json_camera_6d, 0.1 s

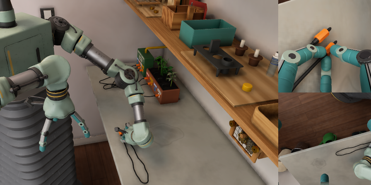R -253 132 877, -7 83 56, 51 -45 73, 142, tips 0 -82 147, 71 41 147, -71 41 147. L -63 216 1379, -34 9 94, -17 -98 3, 9, tips 0 19 146, 9 0 143, -9 -2 144. Base. Camera 1765, 7 -83 -56
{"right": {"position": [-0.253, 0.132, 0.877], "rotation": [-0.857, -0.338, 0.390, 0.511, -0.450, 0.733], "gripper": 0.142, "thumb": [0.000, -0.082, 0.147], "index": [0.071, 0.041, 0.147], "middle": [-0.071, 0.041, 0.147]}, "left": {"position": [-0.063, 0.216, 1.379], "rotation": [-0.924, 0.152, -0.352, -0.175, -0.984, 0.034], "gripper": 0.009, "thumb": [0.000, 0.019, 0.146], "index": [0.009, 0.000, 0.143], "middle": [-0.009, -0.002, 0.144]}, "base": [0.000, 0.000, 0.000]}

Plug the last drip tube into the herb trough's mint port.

{"right": {"position": [-0.253, 0.132, 0.877], "rotation": [-0.857, -0.338, 0.390, 0.510, -0.450, 0.733], "gripper": 0.142, "thumb": [0.000, -0.082, 0.147], "index": [0.071, 0.041, 0.147], "middle": [-0.071, 0.041, 0.147]}, "left": {"position": [-0.058, 0.188, 1.379], "rotation": [-0.948, 0.111, -0.298, -0.133, -0.990, 0.052], "gripper": 0.000, "thumb": [0.000, 0.019, 0.146], "index": [-0.001, -0.001, 0.138], "middle": [0.002, 0.000, 0.138]}, "base": [0.000, 0.000, 0.000]}
